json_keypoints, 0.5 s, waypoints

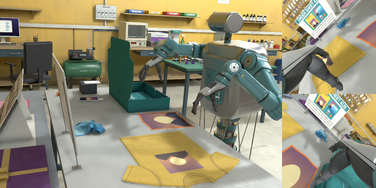R 543 -26 226, 0 0 -100, 100 0 0, 96, tips 15 -12 123, 21 106 124, 4 106 125. L 441 365 168, 0 0 -100, -100 0 0, 96, tips 15 12 123, 21 -106 124, 4 -106 125. Base. Camera 1170 1385 568, -36 -89 -27, -93 36 5
{"right": {"points": [543.0, -25.8, 345.6, 484.9, -25.9, 225.6, 600.9, -25.9, 225.6], "thumb": [15.0, -12.0, 123.1], "index": [21.2, 105.6, 124.3], "middle": [4.0, 106.3, 125.3]}, "left": {"points": [441.3, 364.9, 287.9, 383.3, 364.9, 167.9, 499.3, 364.9, 167.9], "thumb": [15.1, 12.0, 123.1], "index": [21.2, -105.6, 124.2], "middle": [4.1, -106.2, 125.3]}, "base": [0.0, 0.0, 0.000]}

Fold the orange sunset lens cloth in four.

{"right": {"points": [534.0, -28.7, 331.7, 484.5, -28.8, 211.8, 583.5, -28.8, 211.7], "thumb": [15.1, 0.1, 124.4], "index": [21.2, 92.2, 125.7], "middle": [4.0, 93.0, 125.3]}, "left": {"points": [446.1, 334.7, 280.6, 396.6, 335.1, 160.6, 495.6, 334.2, 160.5], "thumb": [15.2, -0.1, 124.4], "index": [21.2, -92.2, 125.7], "middle": [4.1, -93.0, 125.3]}, "base": [0.1, 0.4, 0.000]}
